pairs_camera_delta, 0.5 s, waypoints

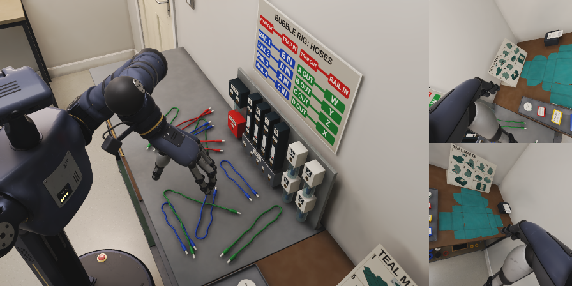R -294 393 603, 0 70 71, 96 21 -20, 96, tips 15 -12 123, 21 106 124, 4 106 125, -13 107 122, -28 104 102. L -69 82 798, 0 70 71, -96 -21 20, 96, tips 15 12 123, 21 -106 124, 4 -106 125, -13 -107 122, -28 -104 102. Base. Camera 1157, 0 -71 -71

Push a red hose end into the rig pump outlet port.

R: position x=-3 y=-1 z=+0 rotation rx=-0.1 ry=+0.1 rz=-0.1 | L: position x=-3 y=-1 z=+0 rotation rx=-0.1 ry=+0.1 rz=-0.1 | base forward=+19 left=+0 turn_left=+0.8
